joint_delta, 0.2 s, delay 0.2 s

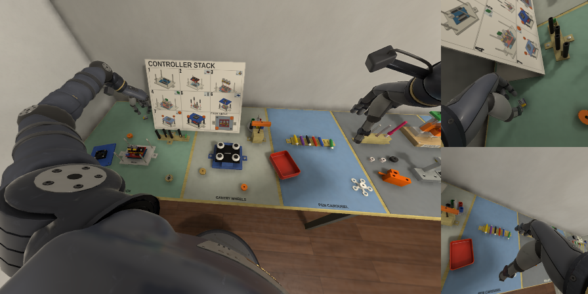R joints 84 42 -58 115 -118 103 -119, 524 -158 1093, 0 0 -100, 100 0 0, 96, tips 15 -12 123, 21 106 124, 4 106 125, -13 107 122, -28 104 102. L joints 48 74 -44 49 105 -78 -73, 463 648 869, -12 11 -99, -75 64 16, 14, tips 15 -27 125, 15 -67 126, 6 -44 75, -10 -41 66, -22 -39 59. Torso joints 658. Head 27 53. Camera 116 34 1361, 53 27 -80, 45 -89 0

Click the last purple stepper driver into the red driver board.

L481488501485506518484499t500500500i500501500m500500500r500500500l500500499
